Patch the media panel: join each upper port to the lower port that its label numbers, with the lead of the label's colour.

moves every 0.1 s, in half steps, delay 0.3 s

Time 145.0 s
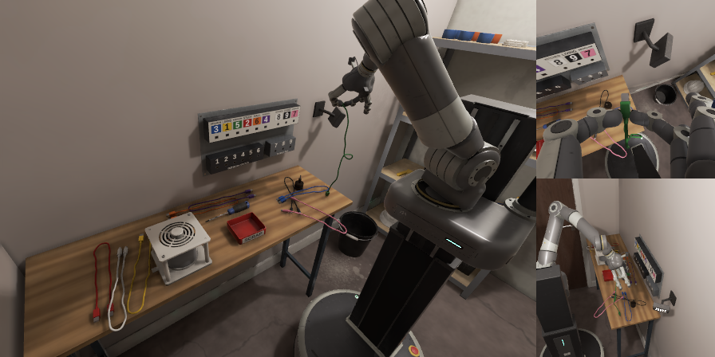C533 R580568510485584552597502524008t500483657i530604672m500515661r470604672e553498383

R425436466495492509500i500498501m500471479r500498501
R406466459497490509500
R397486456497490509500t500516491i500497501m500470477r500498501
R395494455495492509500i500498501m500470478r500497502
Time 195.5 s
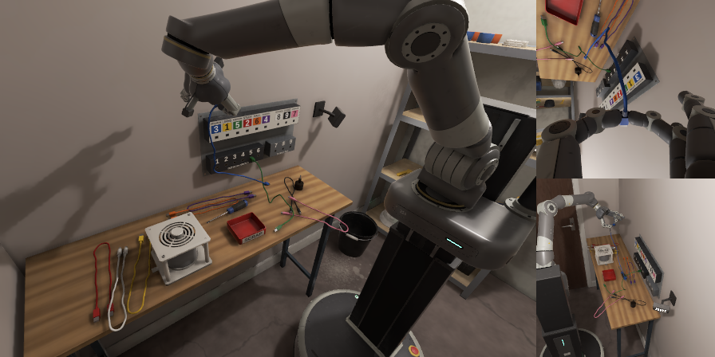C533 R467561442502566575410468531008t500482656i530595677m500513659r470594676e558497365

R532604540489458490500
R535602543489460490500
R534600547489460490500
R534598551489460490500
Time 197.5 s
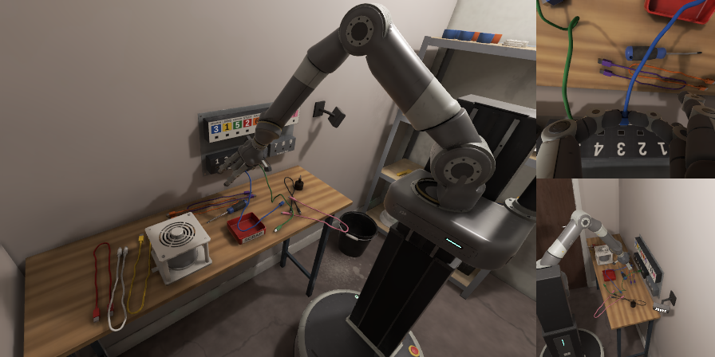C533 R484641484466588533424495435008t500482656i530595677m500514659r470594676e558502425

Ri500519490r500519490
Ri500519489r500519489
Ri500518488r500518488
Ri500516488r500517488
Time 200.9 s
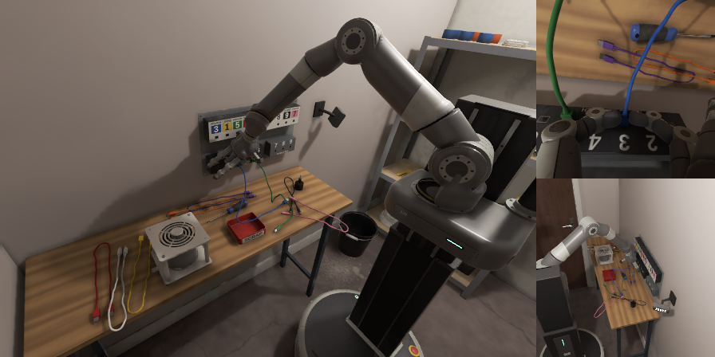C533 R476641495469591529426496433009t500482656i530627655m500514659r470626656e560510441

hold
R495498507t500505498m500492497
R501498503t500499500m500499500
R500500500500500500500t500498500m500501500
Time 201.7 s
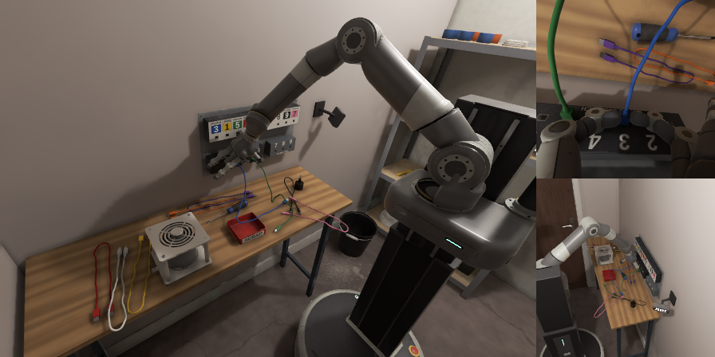C533 R476641495468590528427496431012t500481656i530627655m500516659r470626656e561510441

R511498483505504498500
Rt500500501i500499501m500502500
R500500496r500499501
Rt500500502
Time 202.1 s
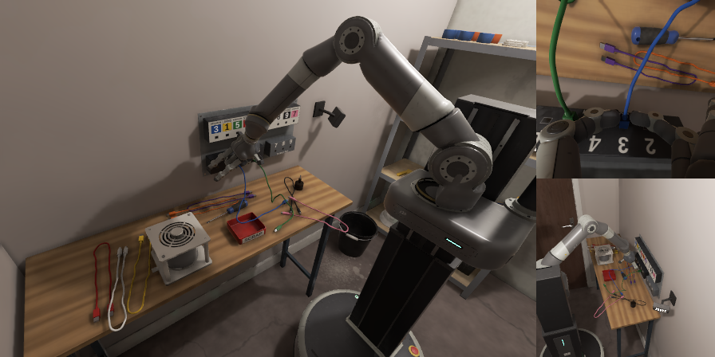C533 R478641493471590532425499434013t500480656i530627655m500516659r470626656e558509435

Ri500499501
Rt500502501i500499501m500498501
R500498500t500505501m500496501
Rm500496500
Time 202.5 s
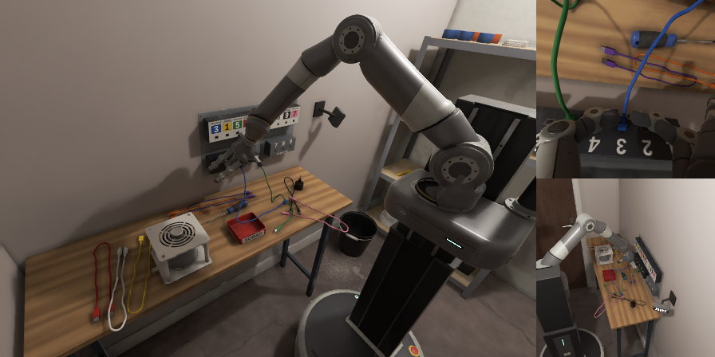C533 R478642491471590533424500435015t500479657i530626656m500518659r470625656e556508432

Rt500504500m500496500
Rt500503498i500498502m500494497r500498502
Rt500508495i500494505m500486492r500493506
Rt500513492i500493506m500480487r500493506
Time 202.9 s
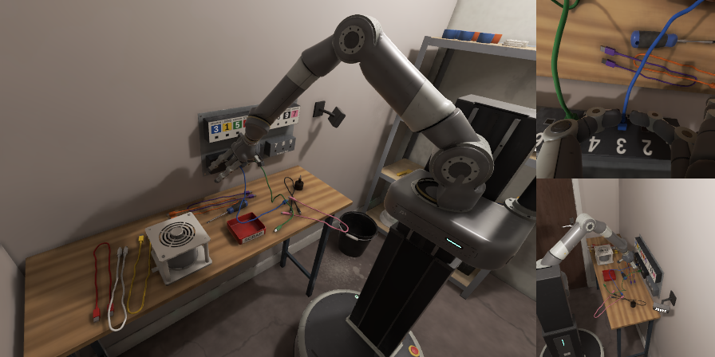C533 R478641491472590533424500435010t500482658i530625657m500515660r470625657e556508432

Rt500511494i500493506m500484491r500492506
Rt500507497i500492506m500490495r500492506
Rt500504499i500492506m500495498r500492506
Rt500502500i500492506m500497500r500492505
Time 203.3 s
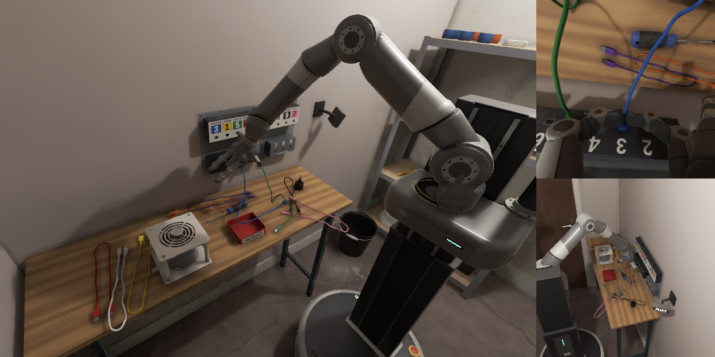C533 R478641491472590533424500435000t500486656i530620661m500509658r470620661e556508432

Ri500505496m500498500r500506496
Ri500512490m500497499r500515488
Ri500508494
Ri500507494
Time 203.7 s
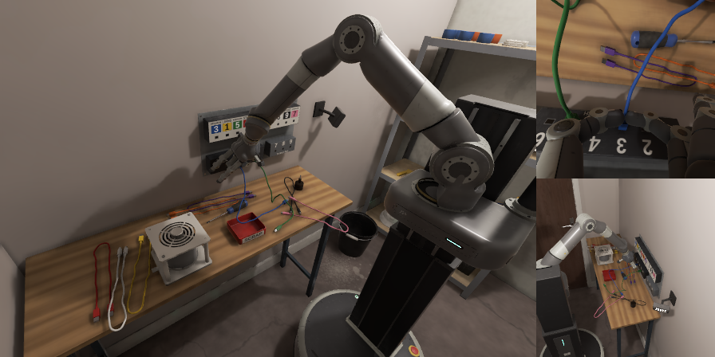C533 R478641491472590533424500435000t500486657i530612668m500510659r470611668e557508432

Ri500507494r500505495
Ri500507493
hold
hold
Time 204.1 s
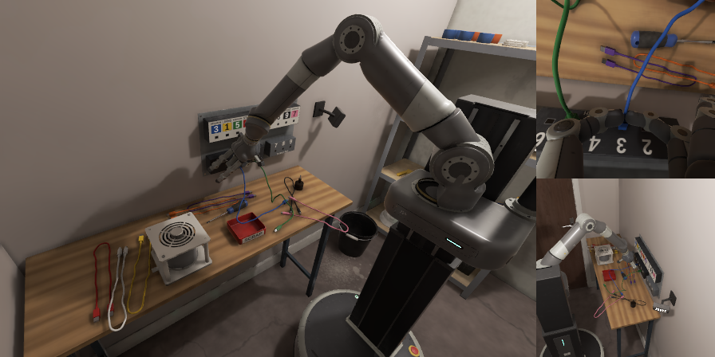C533 R478641491471590533424500435001t500486658i530619662m500510659r470622659e557508432

hold
hold
R496502505
R492502510
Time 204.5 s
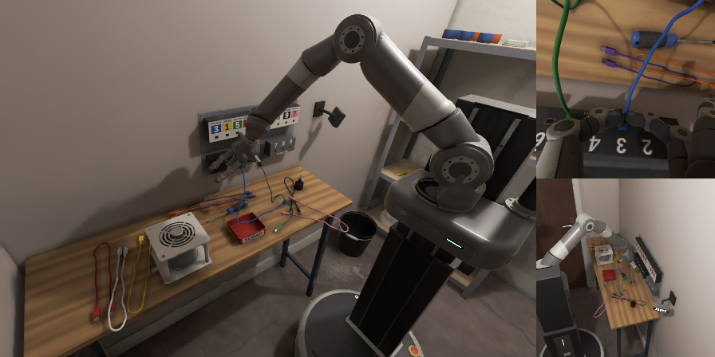C533 R478641491471590533424500435001t500486658i530621660m500510659r470623659e556508432

R491502514
R487502517i500507494r500505495
R484502520
R481502523
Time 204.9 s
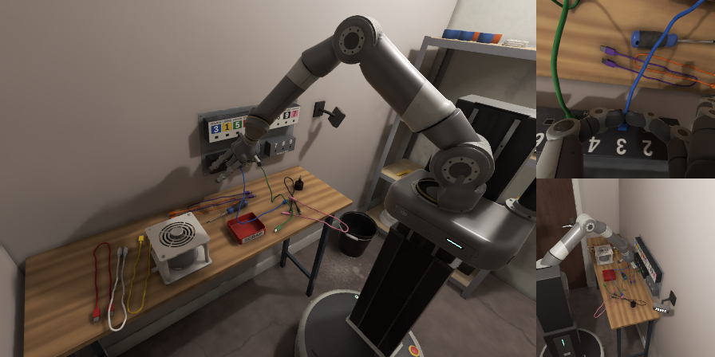C533 R478642491472590533424500435001t500486657i530621660m500510659r470623659e556509433

R478504526i500503497r500504496
R474504529
R474504529
hold
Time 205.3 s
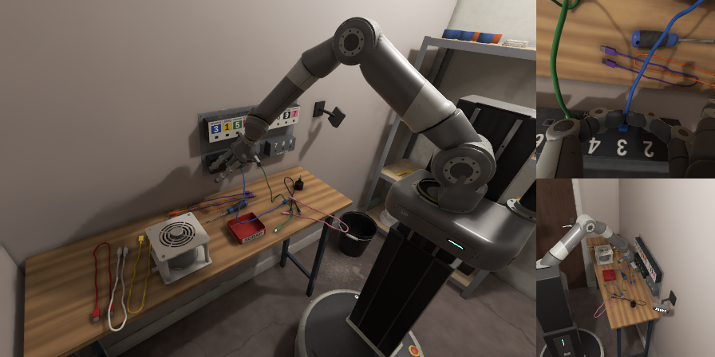C533 R478642492472590533424501435001t500486656i530626656m500510658r470624658e556510434

R483498517
R491494507
R493494508
hold
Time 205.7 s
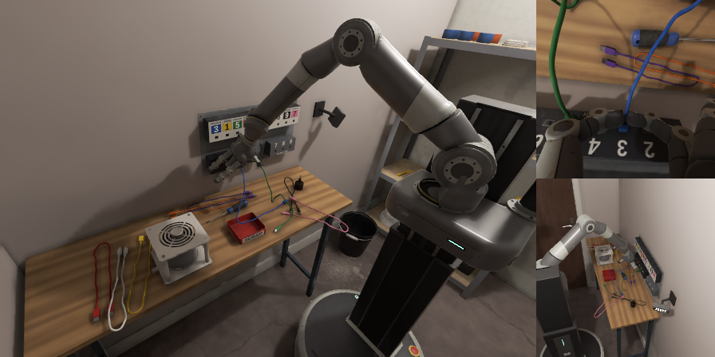C533 R478642492472590533424500435001t500486655i530624657m500510657r470624658e556510434

R492498510
hold
hold
R496496505t500496501i500501499m500505501r500502498
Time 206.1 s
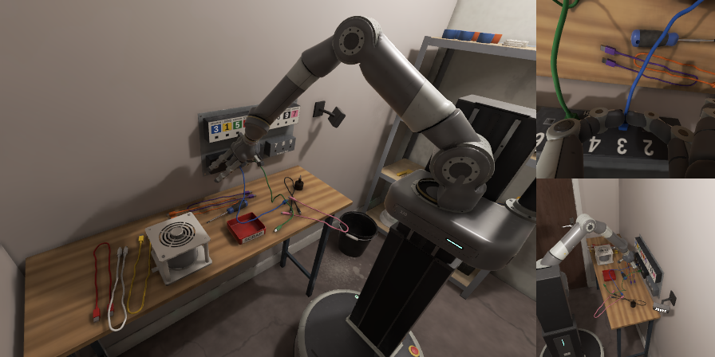C533 R478642492472590533424500435001t500486657i530624657m500510659r470624658e556509433

R499494502t500490502m500512502
R500496500t500489501m500513501
R500496500t500489501m500507500
R503488499t500494500m500501500
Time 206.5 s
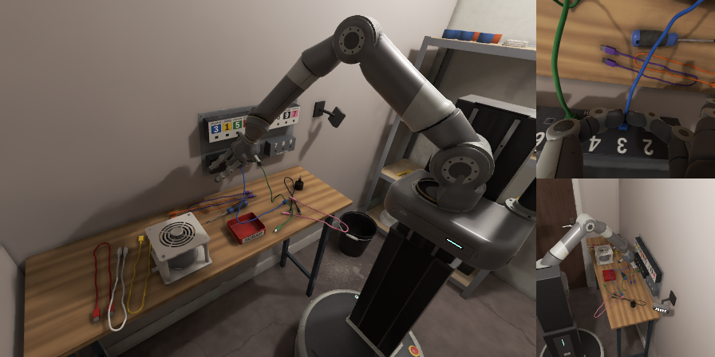C533 R478641492472590533424500435004t500485657i530624658m500512659r470624658e556508433

R505476493t500500499
R515466482t500503500
R523462472m500499500
R528462465
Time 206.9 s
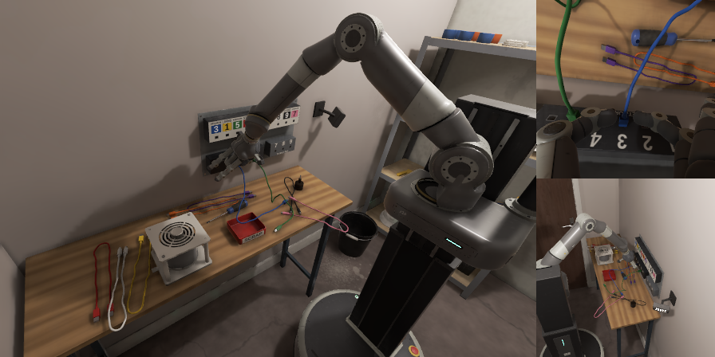C533 R478639491471590533424500435023t500475658i530624658m500521660r470623658e557507432

R532466461
R529470462
R523474468
R513486483
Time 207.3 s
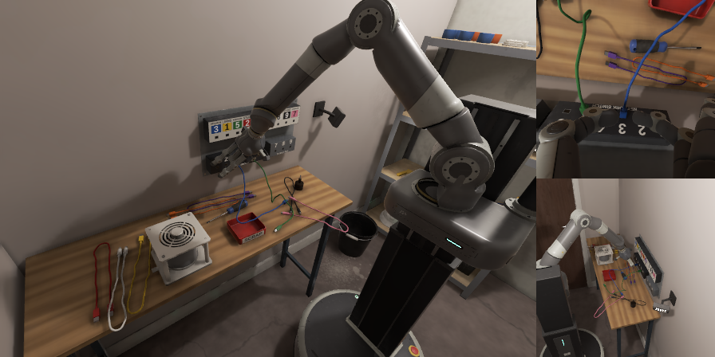C533 R484631485471590534424500434019t500478658i530624658m500520660r470623658e562499427

hold
hold
hold
B501500500
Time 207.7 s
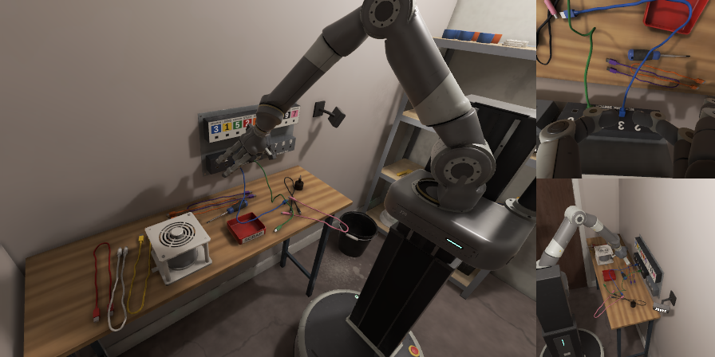C533 R488626479471590534424500434019t500478658i530624658m500520660r470623658e566493422

B508500500
B521500499
B536500498
B547500498
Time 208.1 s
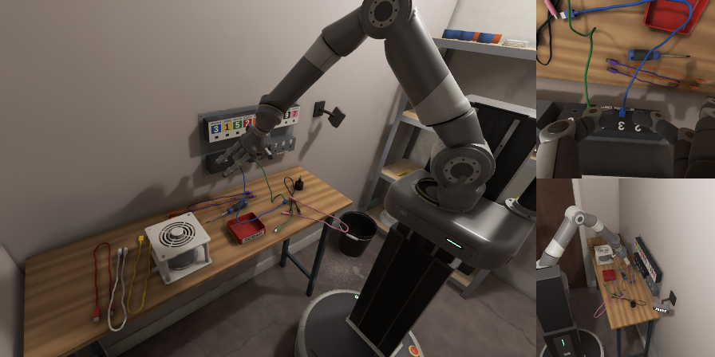C533 R487627479471590533424500435019t500478658i530624658m500520660r470623658e566493422

B555500498
B557500497
B555500497
B549500498
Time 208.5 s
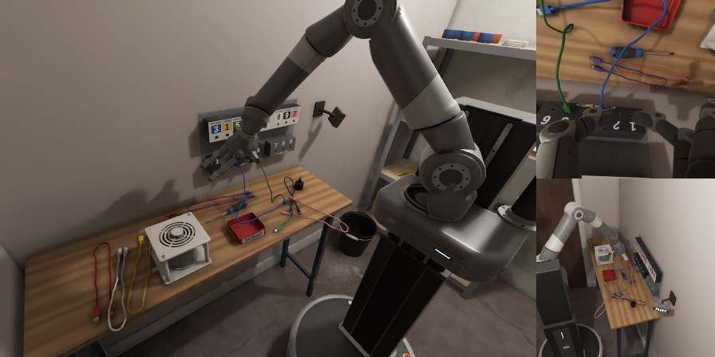C533 R474627470472590533424500435019t500478658i530624658m500520660r470623658e555493414

B539500498
B526500498
B511500499
hold
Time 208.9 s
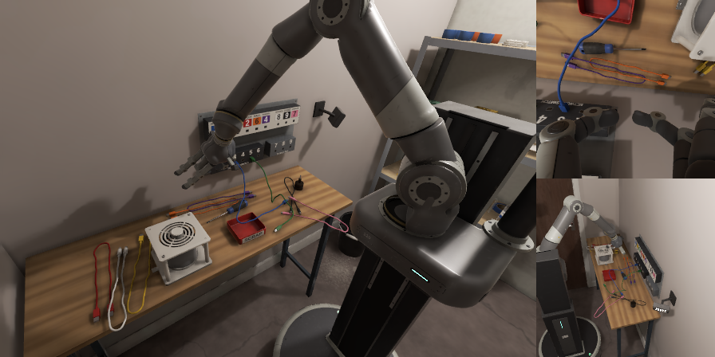C533 R455627457472590534424501435019t500478658i530624658m500520660r470623658e535493400

hold
hold
hold
hold
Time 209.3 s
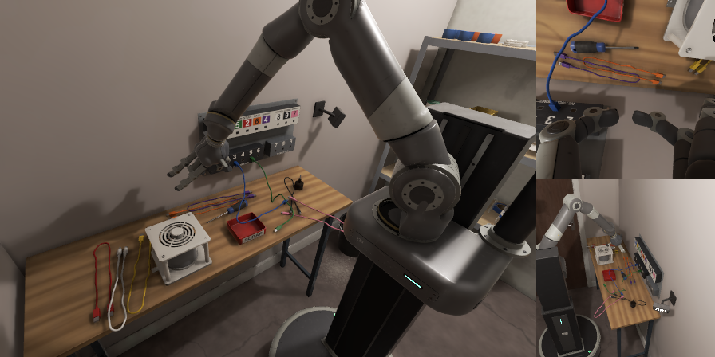C533 R453627455472590534423501436019t500478658i530624658m500520660r470623658e530493396

hold
hold
hold
R507506488509488503500t500502500i500501499m500497500r500502498
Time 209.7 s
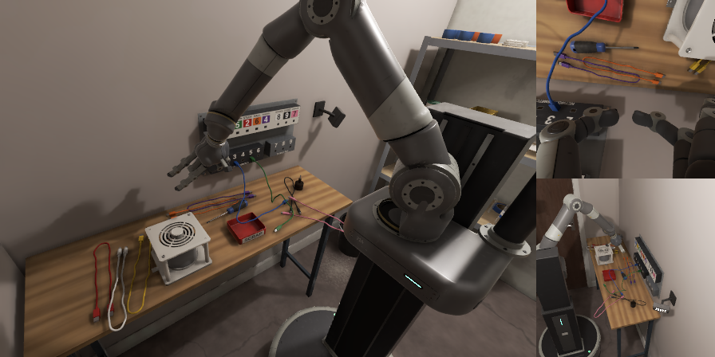C533 R452627455472590534423500436019t500478658i530624658m500520660r470623658e530493396

R514510473516476508500t500503498i500499500m500494497r500500499
R515512465516470508500t500502500i500501499m500498500r500502498
R514512467516470508500t500504498i500501499m500493497r500501499
R515514471516472510500t500500501i500504496m500501502r500504496e463512420
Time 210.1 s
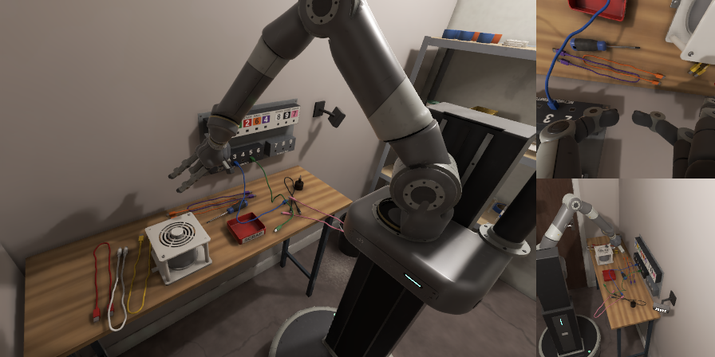C533 R453628453468588536428502431017t500478658i530623658m500519660r470623659e529492394

R513512471517466511500i500505496r500505496e469514440
R514516467519454511500t500499501
R512522466518444509500
R505524474514440503500i500501499m500501500
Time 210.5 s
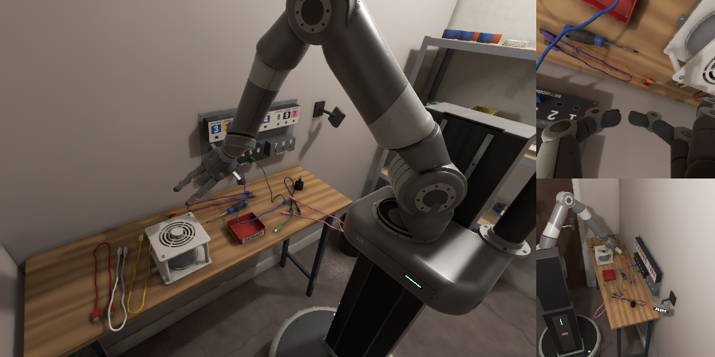C533 R456630446454581537445506417011t500481657i530621661m500515659r470620661e523493377

R495524483508438495500
R491526490505440487500
R487526495503444480500e486524531
R486524497503450474500e470534500
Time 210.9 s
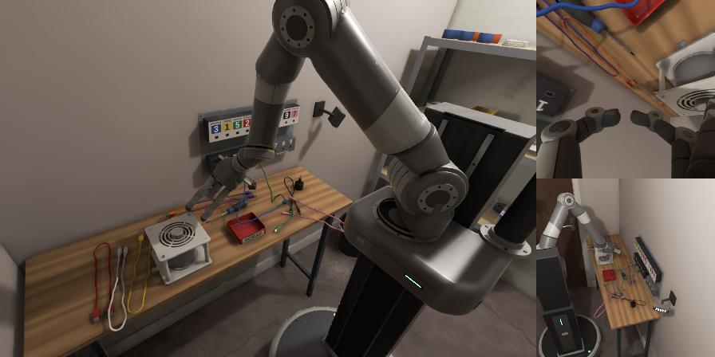C533 R458635439438575523484516403014t500480658i530625657m500517660r470625657e518497375

R484524498503456469500e455546473
R481528499505458463500e445562458
R478532501507458458500e444572460
R469534510508462456500r500499500
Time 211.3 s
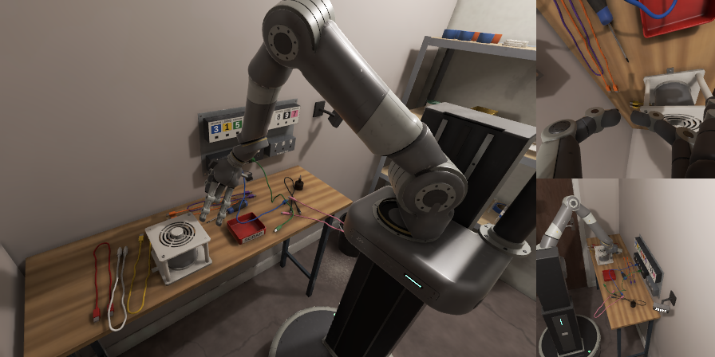C533 R455640437446584500527518405014t500480658i530625657m500518660r470625656e514503381

R458536523510470457500
R453538536510476461500
R447536545509484471500
R447532551507490481500
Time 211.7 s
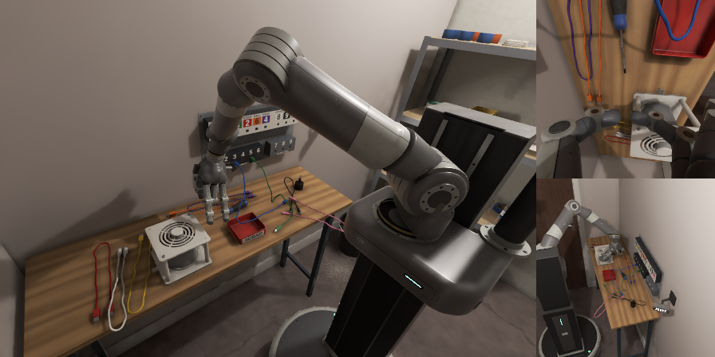C533 R450648439477597493559508420014t500480658i530625657m500518660r470624657e502518374

R454542545505492487500r500500501
R463558537505496493500
R472564524503498497500r500500501
R484558515
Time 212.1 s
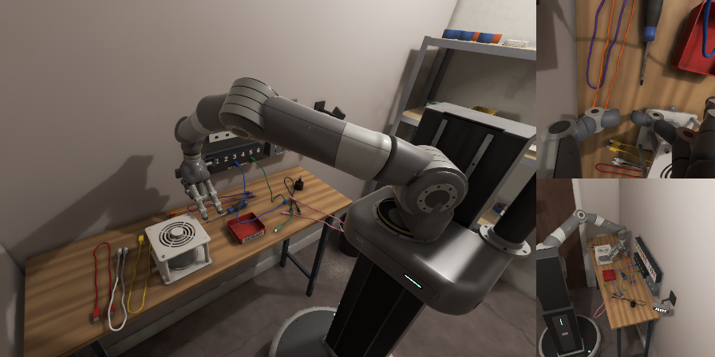C533 R439656449499600496569498427014t500480658i530625657m500518660r470624657e494540380

R493538508
R495514502r500501499
hold
hold
